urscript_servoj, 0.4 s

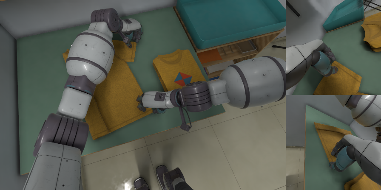R joints 49 59 -88 129 12 -40 45, 393 -87 22, 6 7 -100, 68 73 9, 28, tips 21 34 153, 30 82 154, 6 82 154. L joints 53 2 -45 61 49 -58 -31, 757 -165 22, 1 -3 -100, -45 89 -4, 27, tips 21 -35 153, 29 -81 154, 6 -82 154. Torso joints 554. Base. Camera 212 43 721, 34 -17 -93, -41 -91 2
servoj([0.8484, 1.0287, -1.5326, 2.2431, 0.2139, -0.7054, 0.7907]) # right
rq_move(196) # right
set_thumb([0.021, 0.034, 0.153]) # right
set_index([0.030, 0.082, 0.154]) # right
set_middle([0.006, 0.082, 0.154]) # right
servoj([0.9171, 0.0435, -0.7864, 1.0726, 0.8611, -1.0143, -0.5461]) # left
rq_move(198) # left
set_thumb([0.021, -0.035, 0.153]) # left
set_index([0.029, -0.081, 0.154]) # left
set_middle([0.006, -0.082, 0.154]) # left
set_torso([0.554])
set_base([0.000, 0.000, 0.0000])

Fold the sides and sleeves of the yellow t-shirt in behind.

servoj([0.8577, 1.0182, -1.5384, 2.2317, 0.2297, -0.7124, 0.7829]) # right
rq_move(236) # right
set_thumb([0.023, 0.049, 0.149]) # right
set_index([0.030, 0.073, 0.152]) # right
set_middle([0.006, 0.077, 0.153]) # right
servoj([0.9262, 0.0404, -0.7908, 1.0654, 0.8542, -1.0235, -0.5406]) # left
rq_move(203) # left
set_thumb([0.022, -0.037, 0.153]) # left
set_index([0.029, -0.079, 0.154]) # left
set_middle([0.006, -0.080, 0.154]) # left
set_torso([0.553])
set_base([0.000, 0.000, 0.0001])
